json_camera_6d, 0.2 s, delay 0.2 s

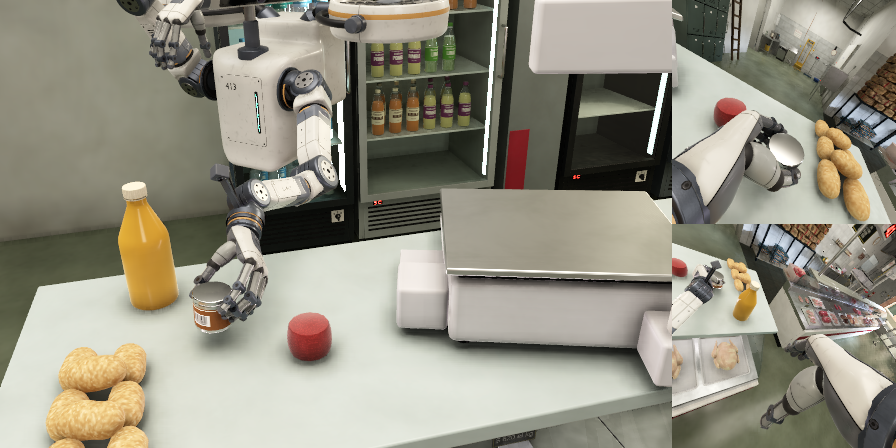R -311 -351 1320, 4 90 44, -53 39 -75, 96, tips 15 -12 123, 21 106 124, 4 106 125, -13 107 122, -28 104 102. L -195 115 969, -57 73 -38, -75 -27 61, 55, tips 16 -16 125, 21 -88 127, 4 -83 126, -12 -83 122, -28 -85 109. Camera 603, -4 -90 -44
{"right": {"position": [-0.311, -0.351, 1.320], "rotation": [0.848, 0.205, -0.489, -0.529, 0.390, -0.753], "gripper": 0.096, "thumb": [0.015, -0.012, 0.123], "index": [0.021, 0.106, 0.124], "middle": [0.004, 0.106, 0.125], "ring": [-0.013, 0.107, 0.122], "little": [-0.028, 0.104, 0.102]}, "left": {"position": [-0.195, 0.115, 0.969], "rotation": [-0.339, -0.633, -0.696, -0.747, -0.269, 0.608], "gripper": 0.055, "thumb": [0.016, -0.016, 0.125], "index": [0.021, -0.088, 0.127], "middle": [0.004, -0.083, 0.126], "ring": [-0.012, -0.083, 0.122], "little": [-0.028, -0.085, 0.109]}}

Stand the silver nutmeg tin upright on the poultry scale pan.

{"right": {"position": [-0.311, -0.351, 1.320], "rotation": [0.848, 0.205, -0.489, -0.529, 0.390, -0.754], "gripper": 0.096, "thumb": [0.015, -0.012, 0.123], "index": [0.021, 0.106, 0.124], "middle": [0.004, 0.106, 0.125], "ring": [-0.013, 0.107, 0.122], "little": [-0.028, 0.104, 0.102]}, "left": {"position": [-0.194, 0.111, 0.966], "rotation": [-0.339, -0.633, -0.695, -0.746, -0.268, 0.609], "gripper": 0.040, "thumb": [0.015, -0.032, 0.122], "index": [0.021, -0.087, 0.127], "middle": [0.005, -0.066, 0.122], "ring": [-0.012, -0.080, 0.122], "little": [-0.028, -0.084, 0.109]}}
